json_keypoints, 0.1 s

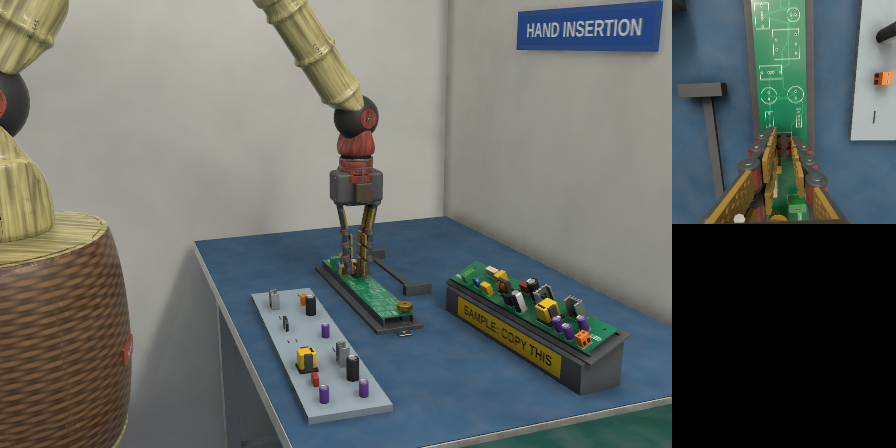R 577 287 53, -1 -1 -100, -97 -24 1, 16. Base. Camera 450 -993 466, 7 97 -25, 100 -7 -2
{"arm": {"points": [577.9, 288.4, 172.9, 593.9, 291.4, 52.6, 559.2, 282.9, 53.1]}, "base": [0.0, 0.0, 0.000]}

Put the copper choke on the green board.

{"arm": {"points": [576.6, 287.3, 172.9, 590.0, 290.1, 52.8, 561.6, 283.4, 53.1]}, "base": [0.1, -0.1, 0.000]}
